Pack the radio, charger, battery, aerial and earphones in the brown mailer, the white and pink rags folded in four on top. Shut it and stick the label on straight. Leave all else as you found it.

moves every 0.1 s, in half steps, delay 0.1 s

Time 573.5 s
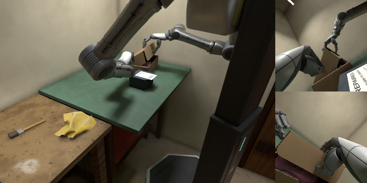C530 R528592571463592516417460538059t514524633i525599636m506601635r489603632e642571510 L498602533527557577481582446000t518455635i518445636m507452572r489455563e469555405

Rt500503500i500498500m500499500 Lt503476490
Rt500503500m500499500 Lt503476490m500500499
Rt500503500 Lt503477490
Rt500503499i500499500m500498500 Lt503477490
Rt500503499i500499500 Lt503476490
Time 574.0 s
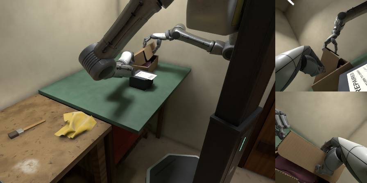C530 R528592571463592516417460538056t515526634i525597636m506600635r489603632e642571510 L498602533527557577481582446000t518455635i518445636m507452571r489455563e469555405

Rt500503499 Lt503476490
Rt500502500i500499500 Lt503476490
Rt500502500 Lt503477490
Rt500502500 Lt503477490
Rt500502500i500499500m500499500 Lt503476490
Rt500502500 Lt503476490
Rt500502500 Lt503476490
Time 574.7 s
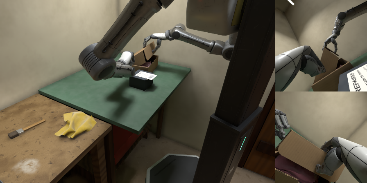C530 R528592571463592516417460538053t515527633i525596636m506598635r489603632e642571510 L498602533527557577481582446000t518454635i518445636m507452571r489455563e469555405

R499502499t500503500i500499500 Lt503477490
R499506499t500503500 Lt503477490
R501510499t500502500 Lt503476490
R501512499501500499500t500502500i500498500m500499500 Lt503476490
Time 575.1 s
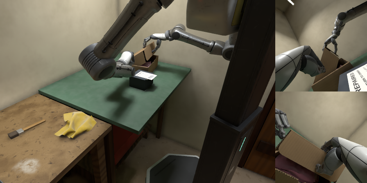C530 R528593571463592516417460538052t515528633i525596636m506598635r489603632e642572510 L498602533527557577481582446000t518455635i518445636m507452571r489455563e469555405

R500512497t500503500 Lt503476490
R500514497t500503499 Lt503477490
R501514499500500503500t500504499m500499500 Lt503477490
R503514497501500504500t500505499 Lt503476490
